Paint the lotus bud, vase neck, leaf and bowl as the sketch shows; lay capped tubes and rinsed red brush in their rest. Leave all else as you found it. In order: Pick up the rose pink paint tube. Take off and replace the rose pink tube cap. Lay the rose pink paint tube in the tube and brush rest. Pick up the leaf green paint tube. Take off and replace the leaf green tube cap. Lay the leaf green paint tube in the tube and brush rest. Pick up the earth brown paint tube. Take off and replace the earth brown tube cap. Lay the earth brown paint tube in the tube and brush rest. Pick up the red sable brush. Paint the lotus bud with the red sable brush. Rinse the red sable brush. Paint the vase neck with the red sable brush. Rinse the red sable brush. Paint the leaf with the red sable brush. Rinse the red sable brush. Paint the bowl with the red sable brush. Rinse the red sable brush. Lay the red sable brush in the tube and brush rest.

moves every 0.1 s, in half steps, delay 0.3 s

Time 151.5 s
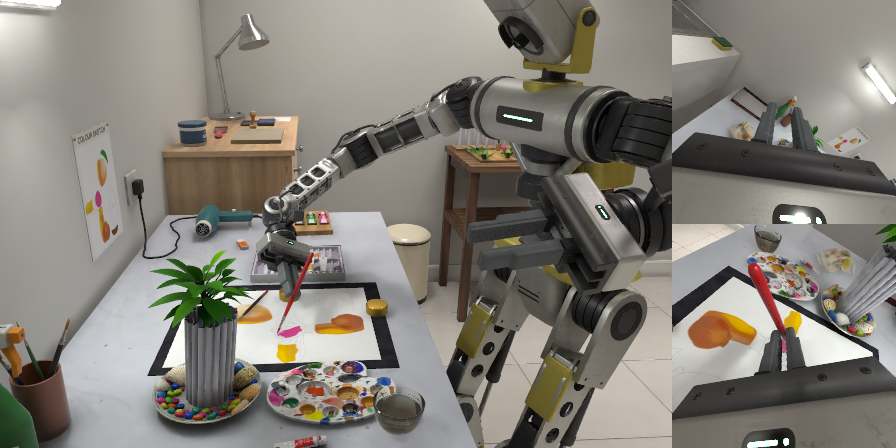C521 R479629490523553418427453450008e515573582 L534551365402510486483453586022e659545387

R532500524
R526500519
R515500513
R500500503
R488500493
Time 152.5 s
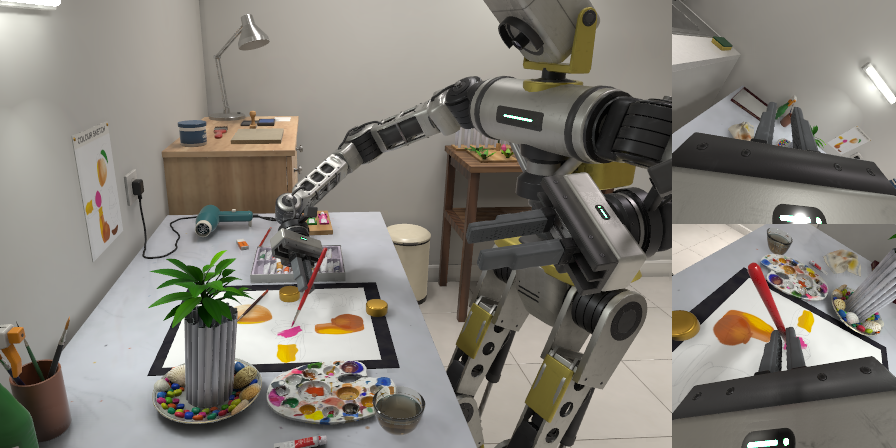C521 R484628494523553418427453450008e517572587 L534551365402510486483453586022e659545387

R483500489
R491500495
hold
R500494500
R500486500
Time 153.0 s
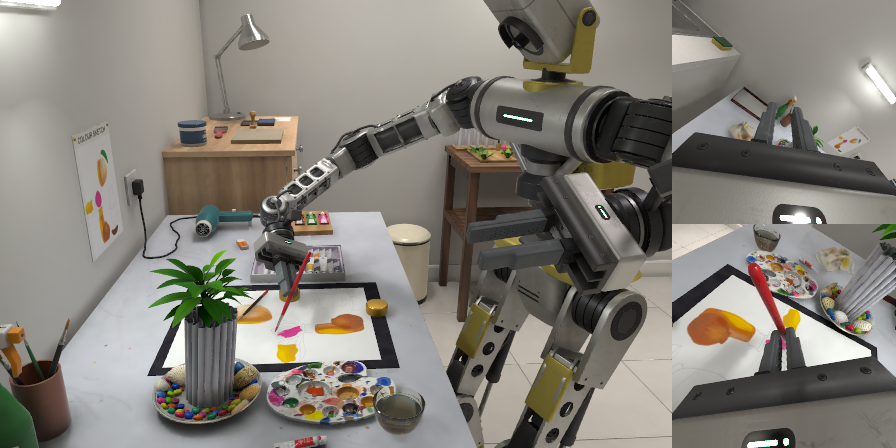C521 R477629490523553418427454450008e514573581 L534551365402510486483453586022e659545387

R500472500
R502462501
R502472501
hold
hold
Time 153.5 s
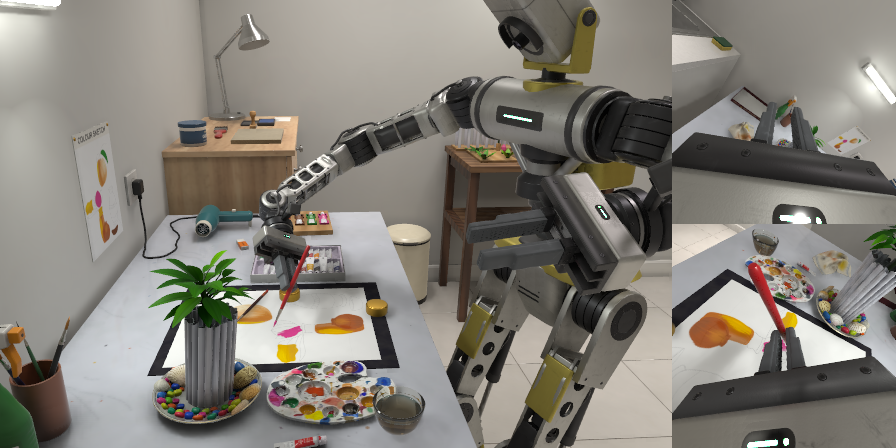C521 R477623490522553418427453450008e514570583 L534551365402510486483453586022e659545387

hold
R511490483498496499500
R522482464496490499500
R540476443496484499500
R557472425496478499500
R567474418496476499500
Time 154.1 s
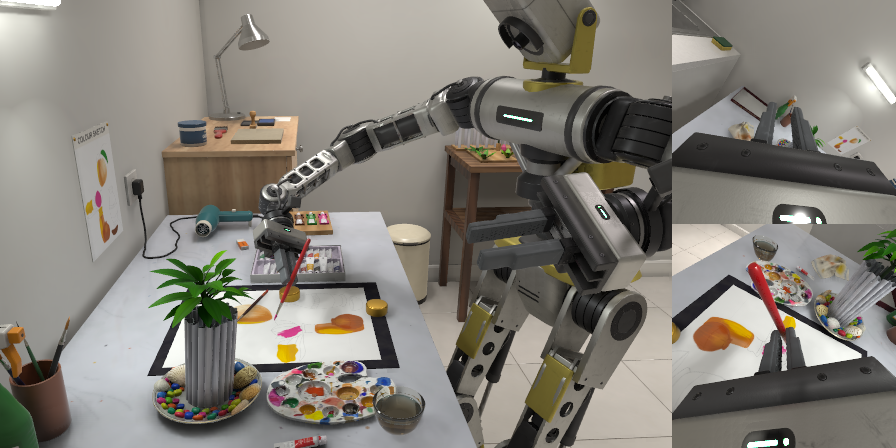C521 R479620488525552418428453448008e513570581 L534551365402510486483453586022e659545387

R572482417498476499500e479498444
R572492424502476501500
R565504435503480503500
R546516458503486503500
R525524479
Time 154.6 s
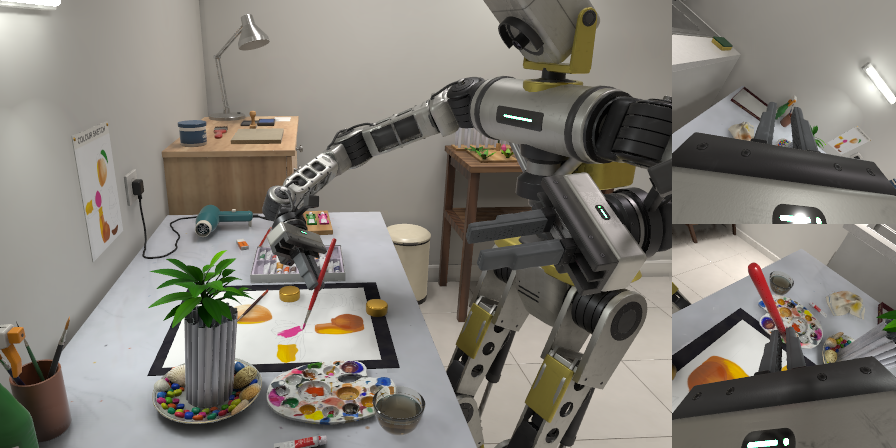C521 R496614467542550424440452436008e508570567 L534551365402510486483453586022e659545387

R509516492502498501500
R503506497
R500500500
hold
R499504502
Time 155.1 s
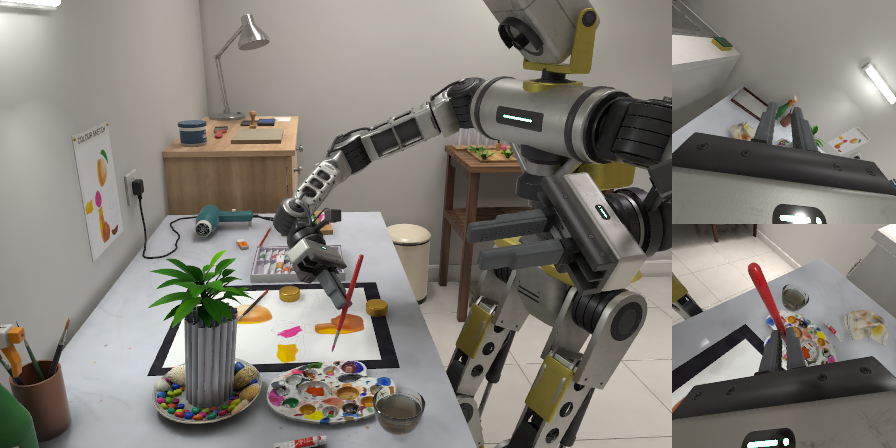C521 R505618459548552429447453430008e508572561 L534551365402510486483453586022e659545387

R500524500
R503544500
R503546500
R500536500
R498520499
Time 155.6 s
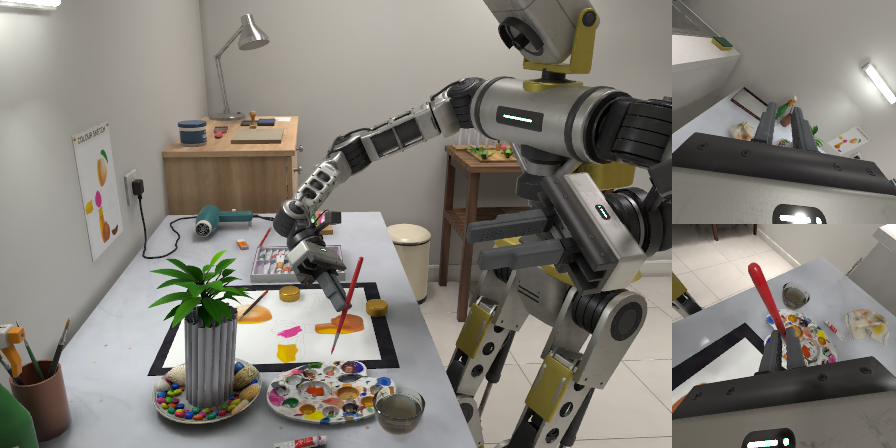C521 R505622459548552429447453429008e509574560 L534551365402510486483453586022e659545387

hold
R498500499
R501498498
R503498500
R502500504
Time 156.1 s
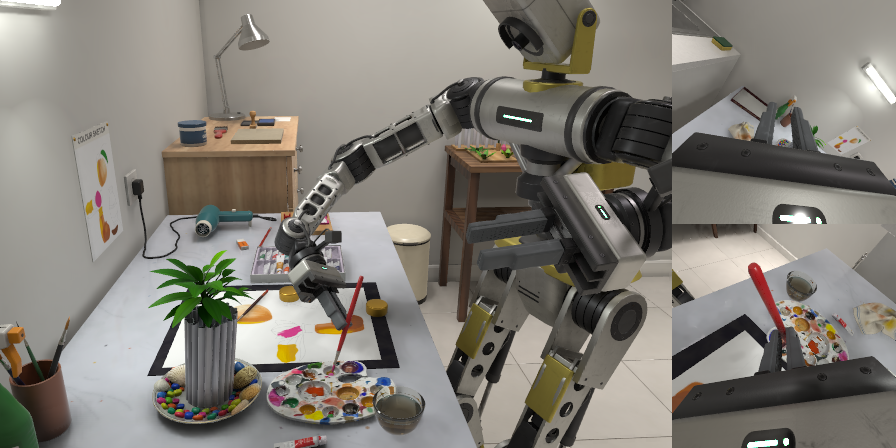C521 R505628459548552429447453429008e510577558 L534551365402510486483453586022e659545387

R499500504
R497500503
R498500499
R500496497
R501476498
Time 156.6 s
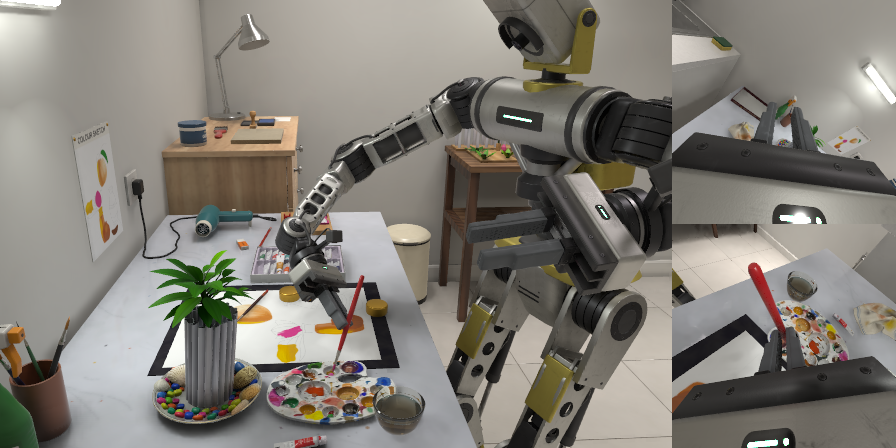C521 R505628459548552429447453429008e510577559 L534551365402510486483453586022e659545387

R497458503
R485456521500504500500
R468464541498510499500
R444470570498518499500
R424478593498524499500
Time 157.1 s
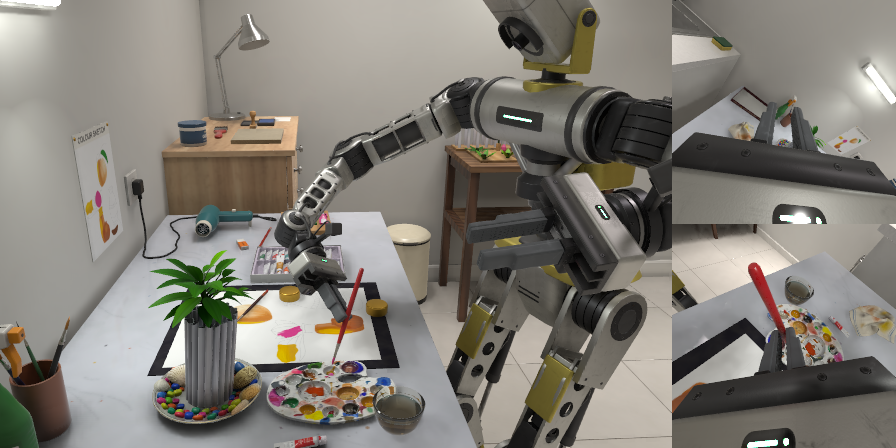C521 R504622459547552429447453430008e508573562 L534551365401510486483453586022e659545387

R412492601498528499500
R414506593500530497500
R436522567500522497500
R461532537501514498500
R483522514
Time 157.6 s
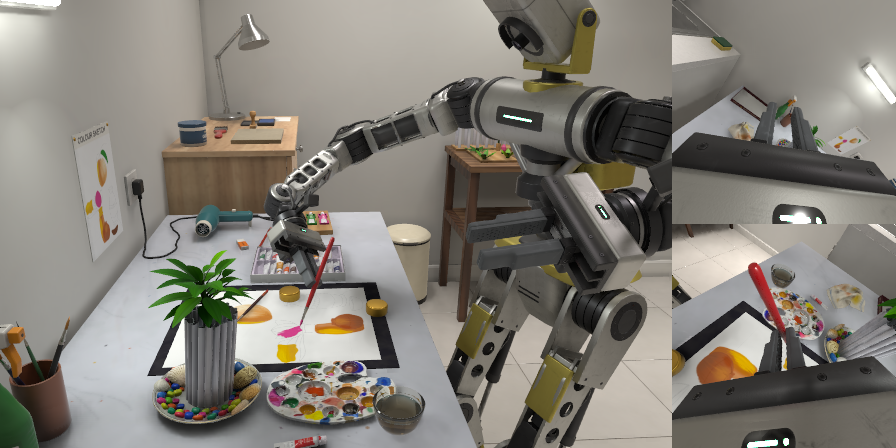C521 R485616482531551420433453443008e512569581 L534551365401510486483453586022e659545387

R496508502500502500500
hold
R500500500
R500502500
R500518500
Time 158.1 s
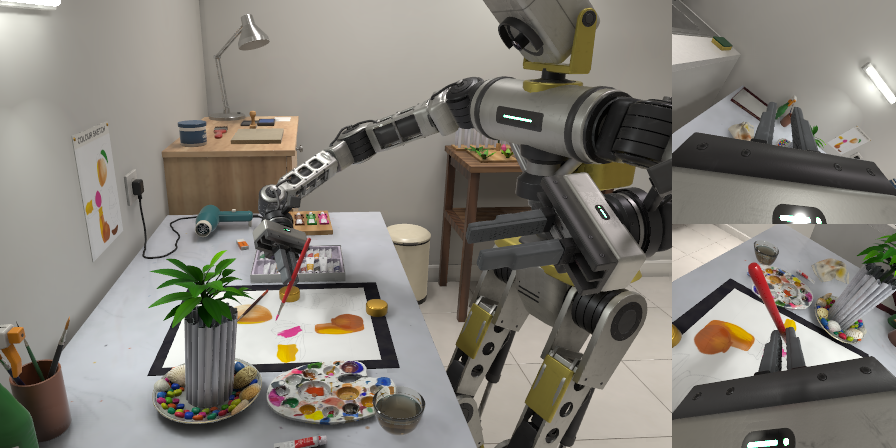C521 R478621489525551418427454450008e513570582 L534551365402510486483453586022e659545387

R500534497
R500534497
R500526500
R506516505
R512504510
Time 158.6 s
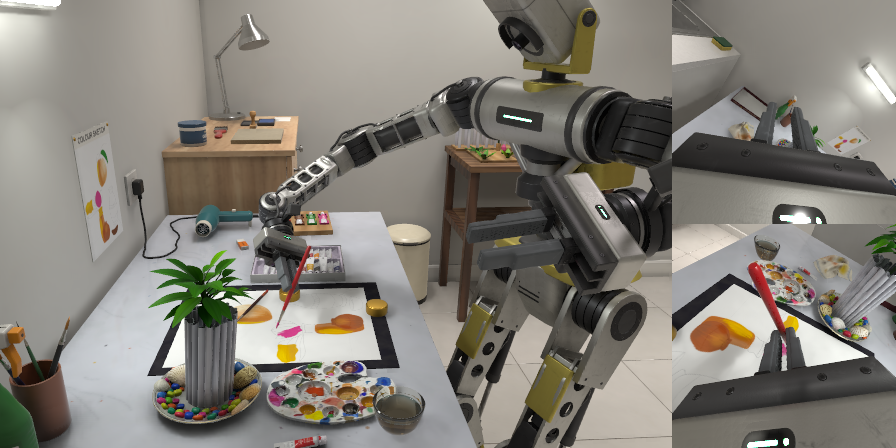C521 R478627489525551418427454449008e514573580 L534551365402510486483453586022e659545387

R521500518
R529500524
R532500527
R531500526
R524500521
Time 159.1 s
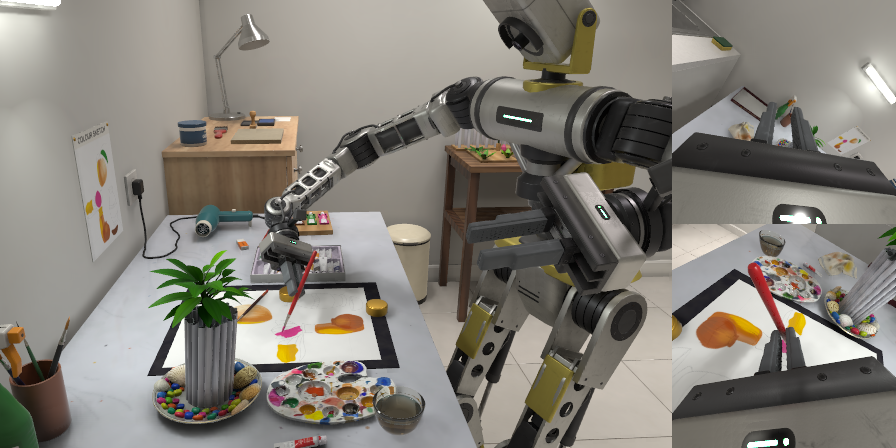C521 R483629493524551418427454450008e516573585 L534551365401510486483453586022e659545387

R515500513500500500500
R502500501
R488500493
R476500485
R468500479
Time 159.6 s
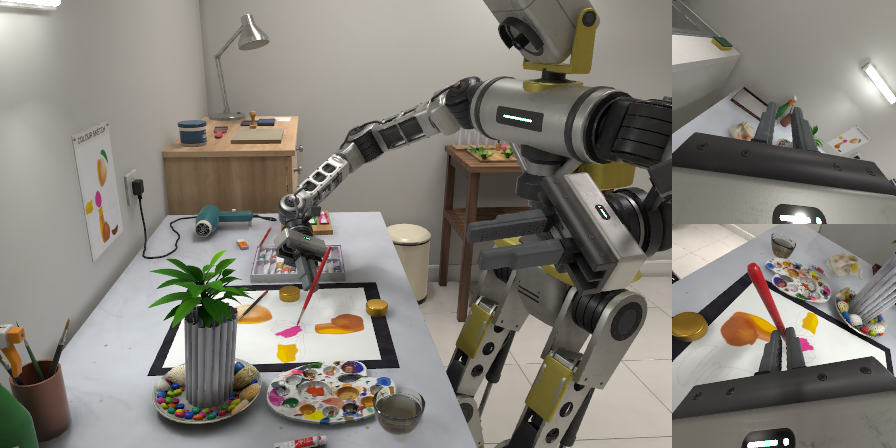C521 R488629497524551418427454450008e519571591 L534551365401510486483453586022e659545387

R462500476
R464500478
R473500482
R483500489
R497500500
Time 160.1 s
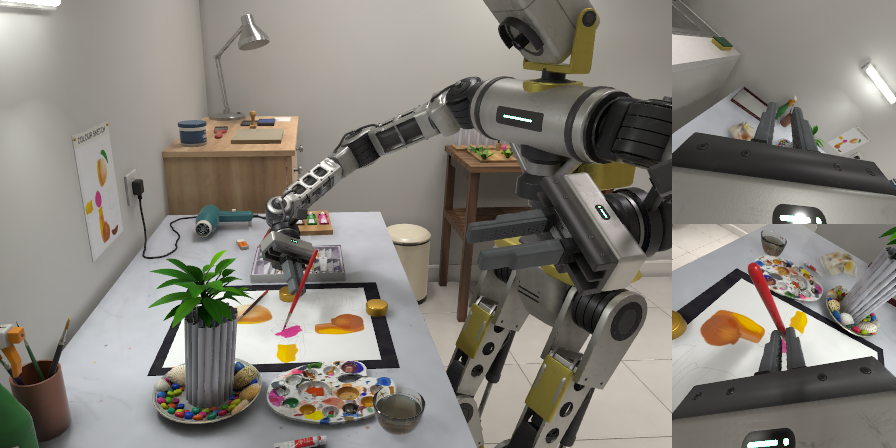C521 R479629492525551418427454450008e515573582 L534551365402510486483453586022e659545387

R511500509
R521502518
R529500524
R532500527
R532500524
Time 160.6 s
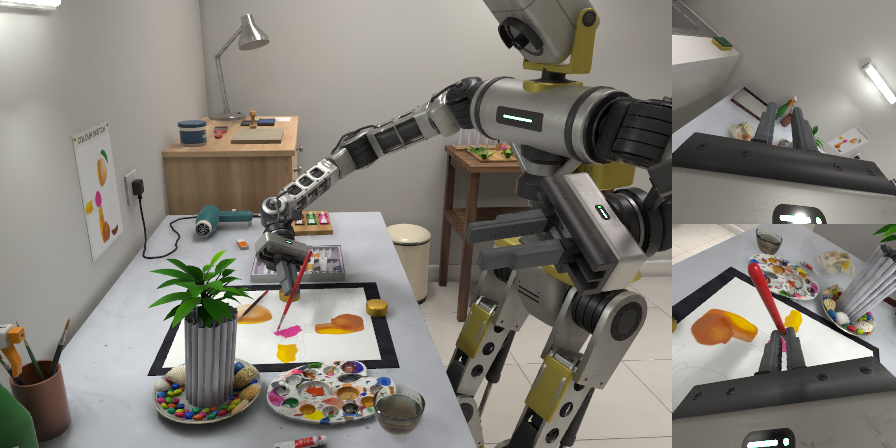C521 R480629492524551418427454450008e515573583 L534551365402510486483453586022e659545387

R524500518
R514500512
R503500503
R490500494
R476500485
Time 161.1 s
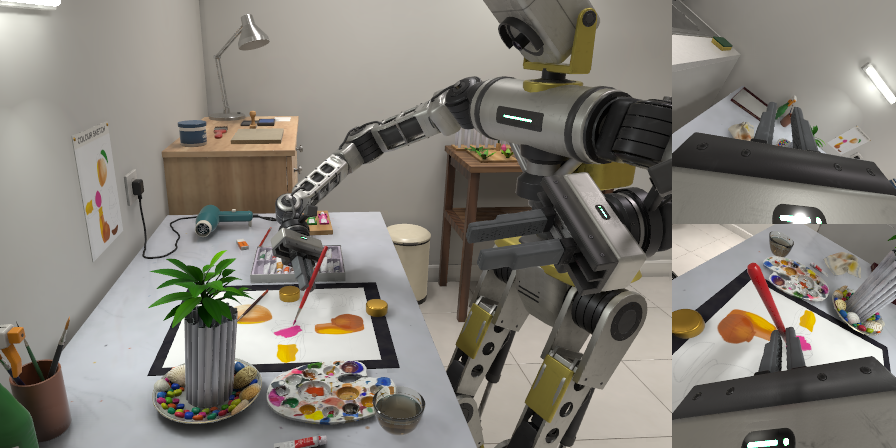C521 R487629498524551418427454450008e519571591 L534551365401510486483453586022e659545387

R467500480
R466500479
R467500477
R473500482
R483500489
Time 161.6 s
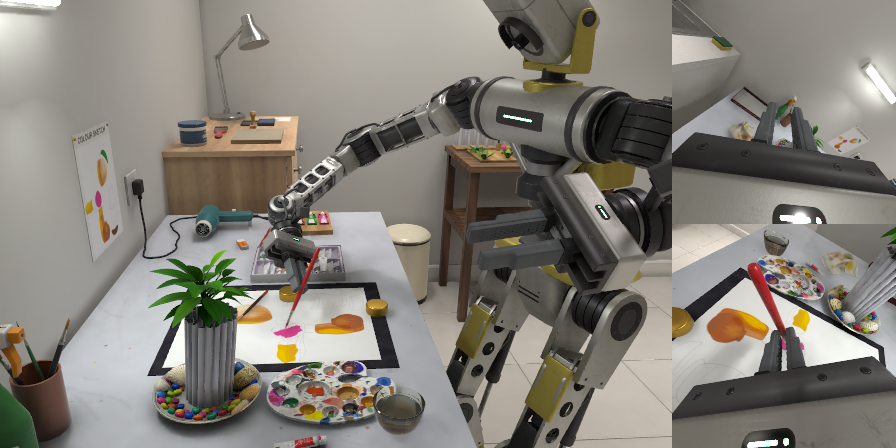C521 R480629494525551418427454450008e516573584 L534551365402510486483453586022e659545387

R497502500
R508500506
hold
hold
hold
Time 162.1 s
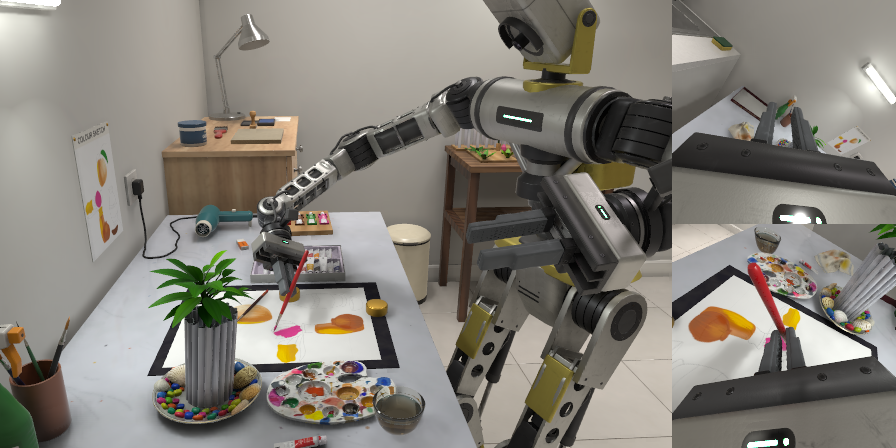C521 R477629492524551418427454450008e515574581 L534551365402510486483453586022e659545387

R514500512
R526500522
R531500526
R528500523
R521500518
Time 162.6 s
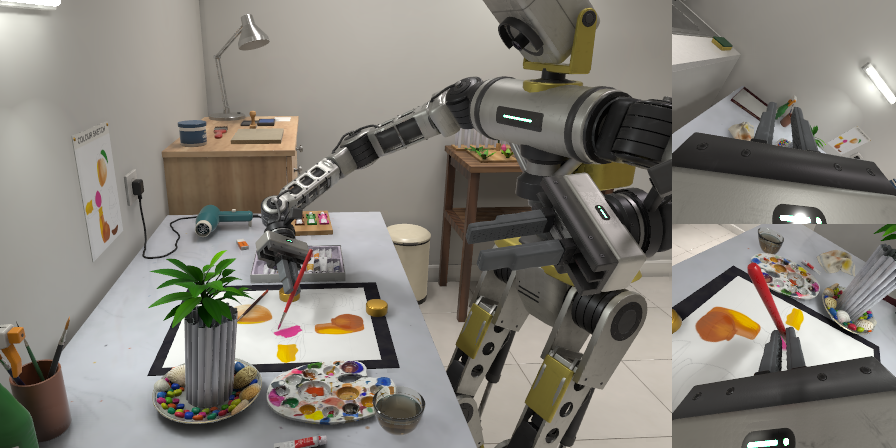C521 R480629495524551418427454450008e516573585 L534551365401510486483453586022e659545387

R514500512
R503500503
R490500494
R478500486
R470500483
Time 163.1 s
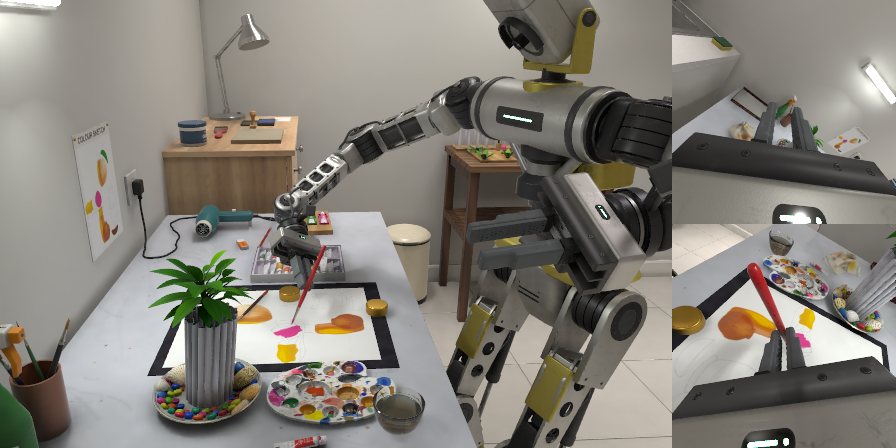C521 R485629499524551418427454450008e519572590 L534551365401510486483453586022e659545387

R467500480
R468500479
R477500484
R488500490
R500502503
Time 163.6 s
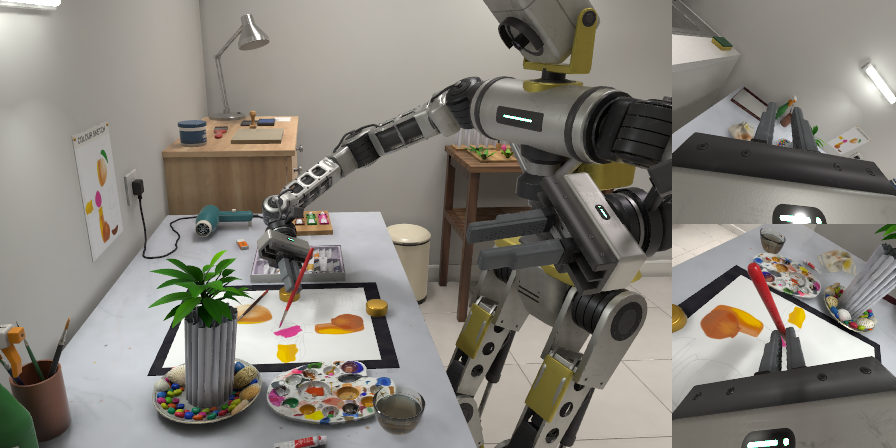C521 R477629494525551418427454449008e515573582 L534551365402510486483453586022e659545387

R512500513
R525500523
R529500527
R528500523
R521500515
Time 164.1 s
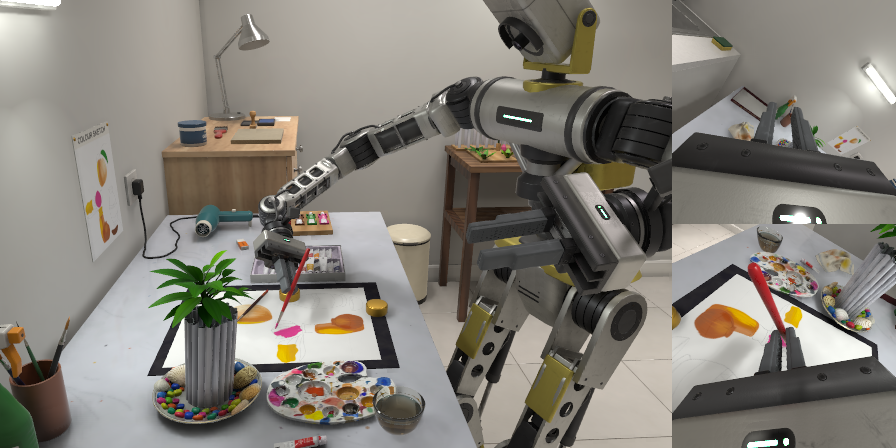C521 R479629496524551418427454450008e516573584 L534551365402510486483453586022e659545387

R505500504
R488500495
R476500488
R472500484
R477500484
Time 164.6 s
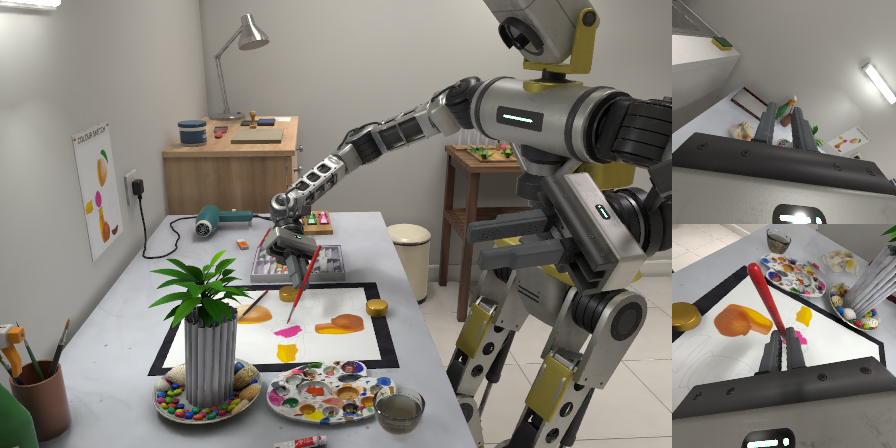C521 R482629499524551418427454450008e518572588 L534551365402510486483453586022e659545387

R486500486
R495500493
R503500500
R506500502
R506500502
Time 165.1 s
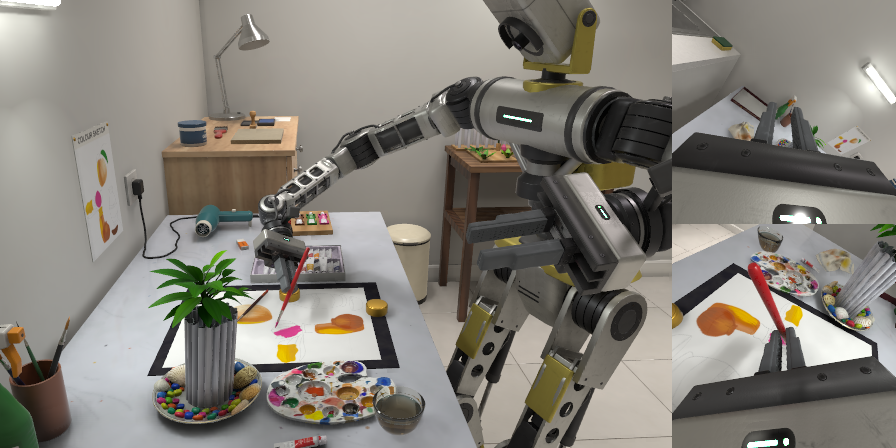C521 R477629495524551418427454450008e515573583 L534551365402510486483453586022e659545387

R504500501
hold
R500496500
R500486500
R500470500
